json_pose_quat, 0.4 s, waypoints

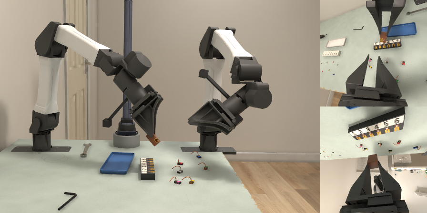R 308 72 118, 30 64 -71, -95 24 -18, 24. L 335 190 165, 20 -79 -58, -88 12 -46, 24. Camera 1417 9 376, -98 8 -16, 8 100 2
{"right": {"position": [0.308, 0.072, 0.118], "rotation": [0.346, -0.594, 0.708, 0.161], "gripper": 0.024}, "left": {"position": [0.335, 0.190, 0.165], "rotation": [0.163, 0.506, -0.731, 0.428], "gripper": 0.024}}

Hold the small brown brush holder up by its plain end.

{"right": {"position": [0.301, 0.056, 0.123], "rotation": [0.327, -0.669, 0.649, 0.157], "gripper": 0.014}, "left": {"position": [0.339, 0.210, 0.166], "rotation": [-0.003, 0.410, -0.815, 0.409]}}
